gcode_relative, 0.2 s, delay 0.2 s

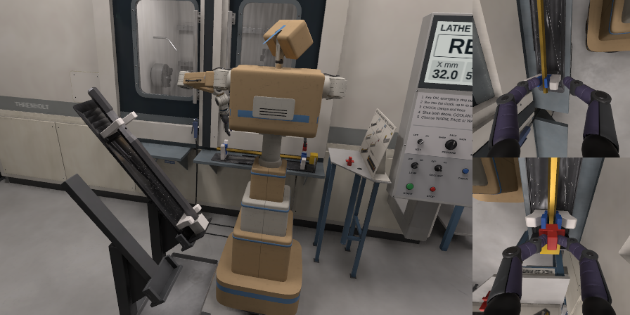R 436 -194 829, -1 -9 -100, 100 -1 0, 9, tips 0 -12 145, 0 14 146. L 354 303 895, 30 -18 -94, -95 0 -31, 39, tips 0 28 146, 0 -27 147. Base. Camera -1488 -84 1525, 90 16 -40, 20 -98 4

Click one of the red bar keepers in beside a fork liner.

T1 G91 G1 X-0.2 Y-0.3 Z-5.4 A-0.3 B-0.4 C-0.5 S0.0
T2 G91 G1 X0.0 Y0.0 Z0.0 A0.0 B0.0 C0.0 S38.8
